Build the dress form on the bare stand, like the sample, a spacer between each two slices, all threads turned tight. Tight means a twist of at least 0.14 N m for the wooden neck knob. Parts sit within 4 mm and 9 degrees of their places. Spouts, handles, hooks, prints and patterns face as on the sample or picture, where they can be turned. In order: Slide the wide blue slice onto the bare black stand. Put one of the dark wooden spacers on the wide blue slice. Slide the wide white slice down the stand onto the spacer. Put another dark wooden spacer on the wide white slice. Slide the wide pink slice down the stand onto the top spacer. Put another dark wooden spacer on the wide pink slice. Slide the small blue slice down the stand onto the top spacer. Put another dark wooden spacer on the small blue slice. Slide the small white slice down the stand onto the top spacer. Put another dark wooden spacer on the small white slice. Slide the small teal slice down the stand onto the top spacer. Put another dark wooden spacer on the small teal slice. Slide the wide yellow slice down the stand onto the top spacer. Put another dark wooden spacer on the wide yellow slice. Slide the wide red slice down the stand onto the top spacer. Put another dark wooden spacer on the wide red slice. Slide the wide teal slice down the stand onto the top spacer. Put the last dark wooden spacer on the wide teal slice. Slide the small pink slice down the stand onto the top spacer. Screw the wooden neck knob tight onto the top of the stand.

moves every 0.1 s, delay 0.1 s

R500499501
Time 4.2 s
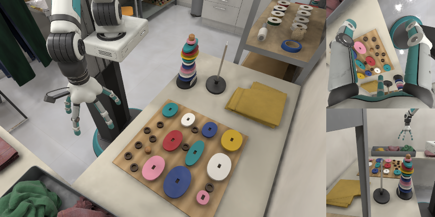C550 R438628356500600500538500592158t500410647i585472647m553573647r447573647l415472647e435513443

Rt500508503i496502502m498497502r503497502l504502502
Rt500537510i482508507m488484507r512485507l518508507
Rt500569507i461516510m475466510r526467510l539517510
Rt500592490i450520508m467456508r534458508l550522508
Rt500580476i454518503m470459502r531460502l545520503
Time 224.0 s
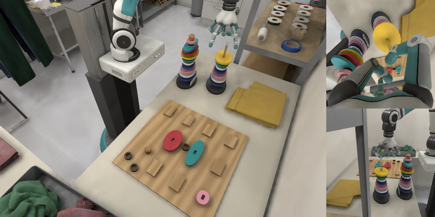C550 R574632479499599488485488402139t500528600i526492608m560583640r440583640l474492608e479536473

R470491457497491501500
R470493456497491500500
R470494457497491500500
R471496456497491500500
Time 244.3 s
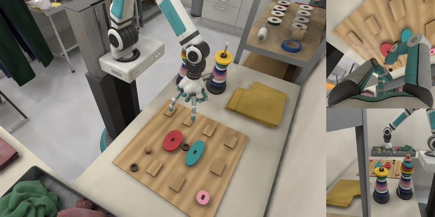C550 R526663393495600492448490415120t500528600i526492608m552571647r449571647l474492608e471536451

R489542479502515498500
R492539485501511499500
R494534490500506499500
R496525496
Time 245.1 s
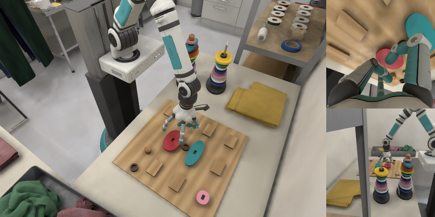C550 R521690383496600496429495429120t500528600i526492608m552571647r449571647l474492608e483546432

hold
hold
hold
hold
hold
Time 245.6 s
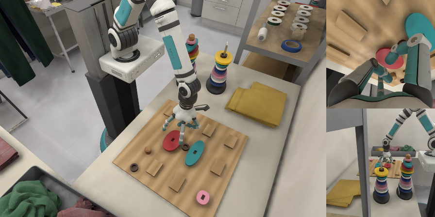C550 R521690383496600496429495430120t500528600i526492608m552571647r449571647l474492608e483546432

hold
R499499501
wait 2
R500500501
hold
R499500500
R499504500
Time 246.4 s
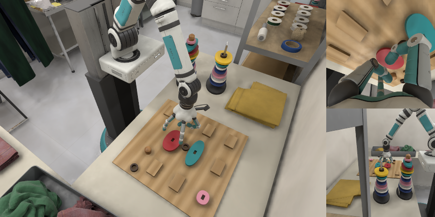C550 R521690383496600496429495430120t500528600i526492608m552571647r449571647l474492608e483546432

R499510500500499500500
R499517500
R499520500
R499518501
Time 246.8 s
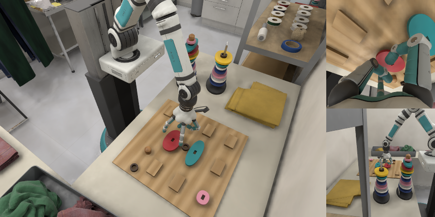C550 R521695383496600496429495429120t500528600i526492608m552571647r449571647l474492608e485549430

R499513501
R499509500
R499507500
R499504500
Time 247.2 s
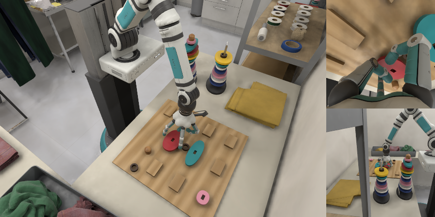C550 R521701383496600496429494429120t500528600i526492608m552571647r449571647l474492608e488552426

hold
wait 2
Rm499498499r502498500
hold
Rm498498500r502498500
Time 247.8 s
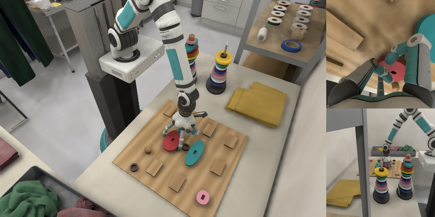C550 R521702383496600496429495429118t500528600i526492608m551570647r450570647l474492608e488553426

Rm497496500r502497500
Rm496495500r502497500
Rr502496500
Rm496495500r502496500
Rm495494500
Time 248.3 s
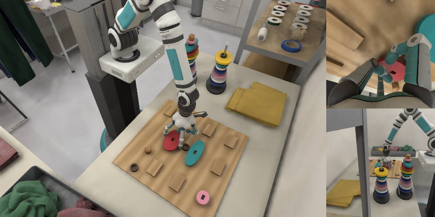C550 R521702383496600496429495429110t500528600i526492608m547564646r452565647l474492608e488553426

Rm494494501r503498499
Rm492493501r504499499
Rm492495501r506500499
Rm491497501r510498500
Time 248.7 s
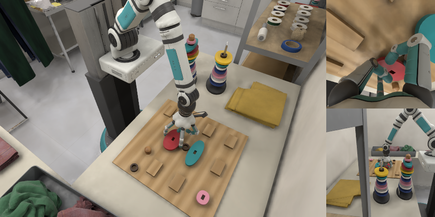C550 R521703383496600496429495429105t500528600i526492608m545559647r452563646l474492608e488553426

R499498500m492501501r513496501
R499493500
R499488501
R499482501m499502500r503498502
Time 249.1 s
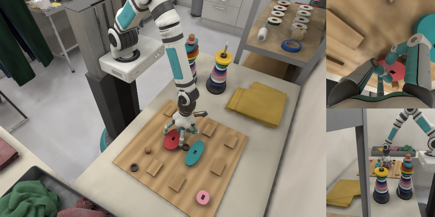C550 R521701383496600496429495429105t500528600i526492608m546560647r454562645l474492608e488552426

R500476502m498503500r505497503
R503468506m496504499r506497504
R507461513m494503500r509496503
R511459521500499500500m491501500r510496502
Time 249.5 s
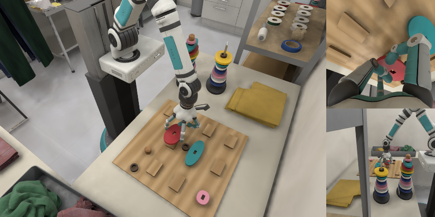C550 R522689385496600496429495429106t500528600i526492608m547564646r454561648l474492608e483547432

R514460527500498500500m489497501r511498500
R516463531500497500500
R517466534501496500500
R519468535501496500500
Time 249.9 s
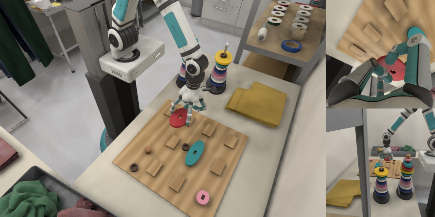C550 R529672398497600495432494427106t500528600i526492608m547565645r455559648l474492608e477539446

R519469535501496500500
R519470536501496500500
R520471537500496500500
R520472537500495500500
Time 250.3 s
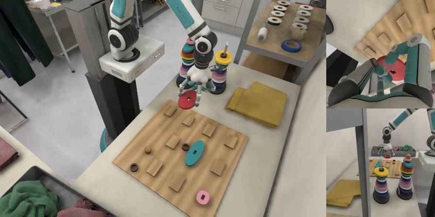C550 R538659414497600496437494423106t500528600i526492608m547565645r455560648l474492608e471535457

R520473537501495500500
R521474538501496500500
R521474538501496500500
R521474538501496499500
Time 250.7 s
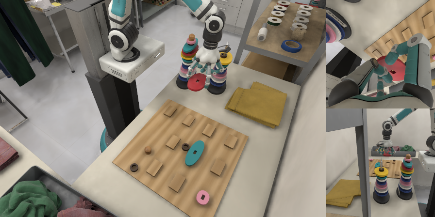C550 R548647431497600495442494418106t500528600i526492608m547565645r455560648l474492608e467533463

R521474538501496499500
R521475538501495500500
R522476538501495500500
R522476538500496500500
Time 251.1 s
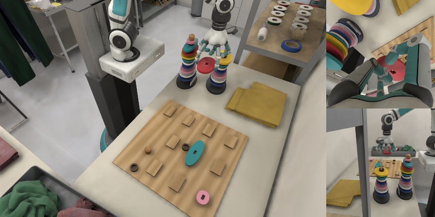C550 R558636448497600495448495415106t500528600i526492608m547565645r455560648l474492608e467533466

R522476538500496500500
R523478538501496500500
R524480539501496500500
R526482539
